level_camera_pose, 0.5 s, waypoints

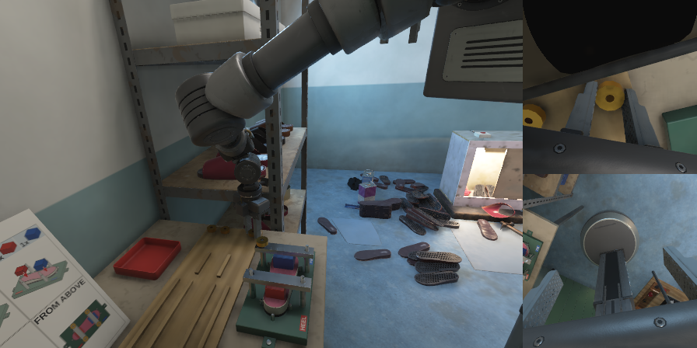R 382 -49 799, 0 100 0, 88 0 48, 110. L -52 463 661, 0 100 0, 71 0 -71, 28. Base. Camera 488, -2 38 92, 100 6 0
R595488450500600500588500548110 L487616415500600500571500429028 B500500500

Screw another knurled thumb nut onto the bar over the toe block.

L488598414500600500574500433019
